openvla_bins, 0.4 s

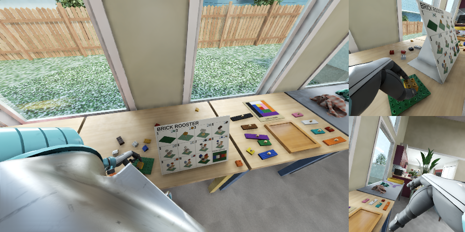R 647 103 335, 40 7 91, 87 -36 -35, 96, tips 15 -12 123, 21 106 124, 4 106 125. L -201 274 662, 62 65 44, -25 70 -67, 15, tips 15 -25 124, 15 -65 125, 7 -44 64. Base. Head 36 46. Camera 727, 0 -69 -72

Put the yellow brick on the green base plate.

128 128 128 128 128 128 255 128 128 128 128 128 128 128 128 128 129 127 146 129 113 112 0 128 128 128 128 128 128 128 128 128 128 128 128 128 128
